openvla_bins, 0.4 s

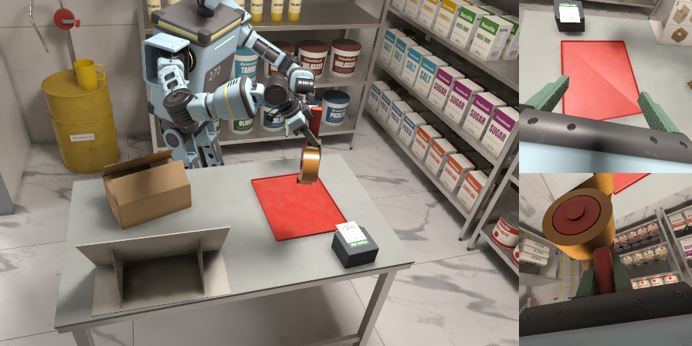R 173 -102 1288, 60 67 44, 5 -58 82, 22. L 170 -153 1659, -7 98 -20, -100 -7 -1, 110. Base. Camera 1124, 6 -79 -61

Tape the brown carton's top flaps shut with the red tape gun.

128 128 129 128 128 128 0 128 128 128 128 128 128 254 127 128 127
